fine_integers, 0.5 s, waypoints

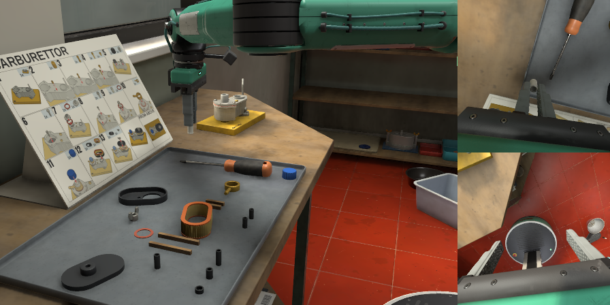R 487 -116 259, 0 0 -100, 0 -100 0, 110. L 641 380 97, 0 0 -100, -39 92 0, 13. Base. Camera -62 1171 404, 56 -75 -34, -80 -60 1
48711,-11637,25946,31398,-11,-35,11000,64077,37982,9658,-6218,30781,-17,1274,0,0,0

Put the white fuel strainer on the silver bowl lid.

48733,-11677,25880,31404,-14,-31,11000,66764,30571,16982,-10367,29667,58,0,-6,2,1
